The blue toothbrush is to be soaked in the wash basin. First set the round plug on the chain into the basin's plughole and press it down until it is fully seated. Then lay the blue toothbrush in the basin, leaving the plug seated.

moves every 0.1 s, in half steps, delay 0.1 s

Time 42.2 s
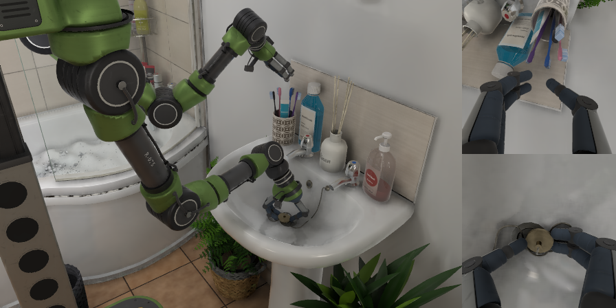C531 R538712506497600503408496538033t500475629i512525630m488525631e463652450 L541617573565575515459519589022t500520646i512481646m488481647e447627534

R498500500
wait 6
R498500500
hold
hold
R500500498
R505500497503500496500t500505499i500496499m500496499
R509500494503500495500t500505498
R514500493504500491500t500506498m500495498
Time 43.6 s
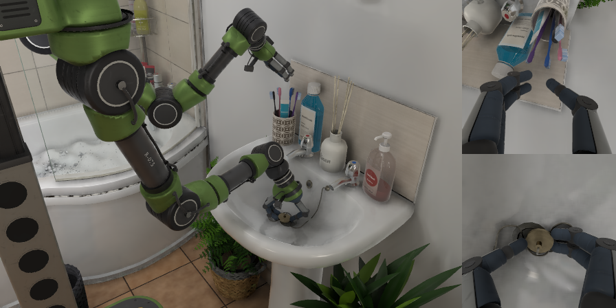C531 R539712506498600504408497538033t500475629i512525630m488525631e462652449 L541617573565575515459519589022t500520646i512481646m488481647e447627534

R516500491504500491500
R516498491504500491500
R514500493504500493500
Rt500502500m500497500
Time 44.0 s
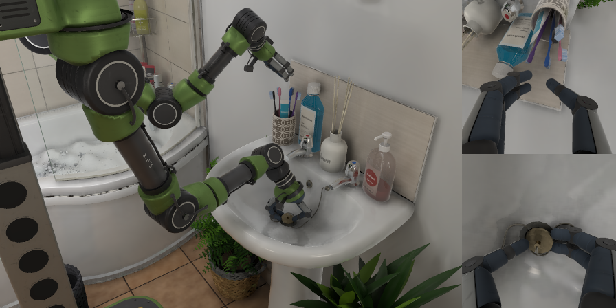C531 R542712505503600506407500538026t500480627i512523630m488522629e462652448 L541617573565575515459519589022t500520646i512481646m488481647e447627535

Rt500501501i500497500m500498501
Ri500498500
R498498500500500498500t500500501
Rt500500501m500499500
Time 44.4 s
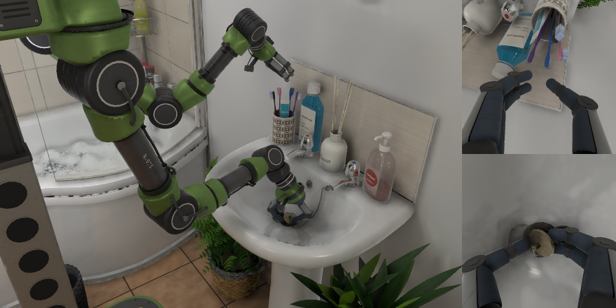C531 R542712504504600507407501538023t500480628i512520630m488520630e461652447 L541617573565575515459519589022t500520646i512481646m488481647e447627535

Rt500501500i500499500
R500496500t500501500
R498492500t500499501i500500501
R500488500t500497501i500502501m500502500
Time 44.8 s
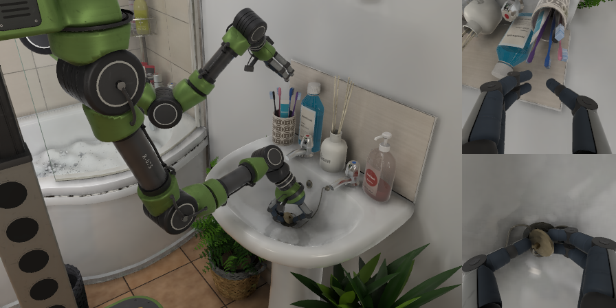C531 R542712504504600507407501538023t500480629i512520630m488520630e461652447 L541617573565575515459519589022t500520646i512481646m488481647e447627535

R502488498t500496501i500503501
R505492497m500502500
R509494494498500498500
R509498494499500496500
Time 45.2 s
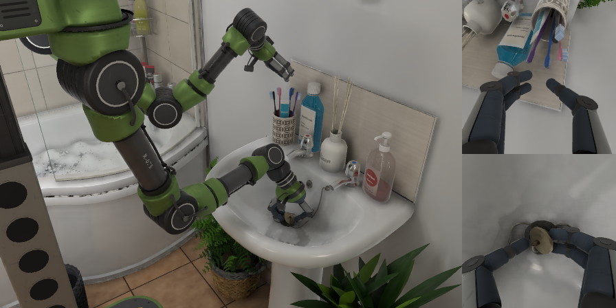C531 R543711504504600506407501538028t500477629i512522631m488522630e462652447 L541617573565575515459519589022t500520646i512481646m488481647e447627534

R507502495497500493500
R502506498
R500506500497502493500
hold
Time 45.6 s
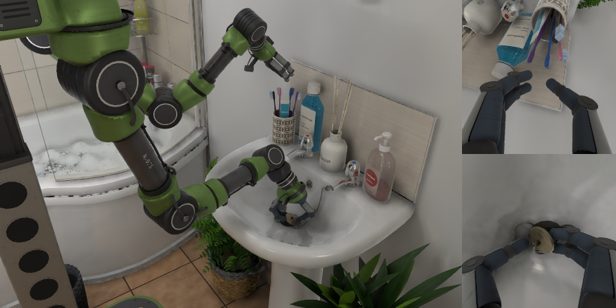C531 R544711504507600505408505538028t500477629i512523631m488522630e461652447 L541617573565575515459519589022t500520646i512481646m488481647e447627534

R498502500
hold
hold
hold
